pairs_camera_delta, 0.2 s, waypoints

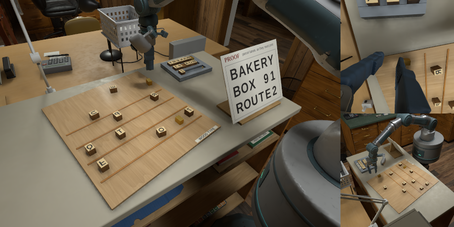R -90 -204 896, -4 75 66, 25 65 -72, 34. Base. Camera 514, 3 -75 -66

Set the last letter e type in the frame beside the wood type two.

position x=-28 y=+14 z=-16 rotation rx=+0.6 ry=-16.2 rz=-14.1 | base forward=+0 left=+0 turn_left=+0.0
